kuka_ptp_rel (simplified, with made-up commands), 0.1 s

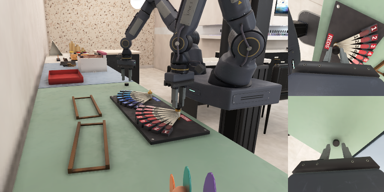R joints 63 29 13 107 -35 33 -70, 292 -511 45, 0 0 -100, 71 -70 0, 37. L joints -32 36 -19 138 -32 16 152, 288 135 74, 0 0 -100, 96 27 0, 24. Torso joints 533. Base. Camera 701 832 330, -35 -90 -27, -93 36 1

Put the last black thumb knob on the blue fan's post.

R: PTP_REL {A1 0.00, A2 0.54, A3 -0.16, A4 -0.35, A5 -0.16, A6 -0.20, A7 0.00}
L: GRIP(0.0)
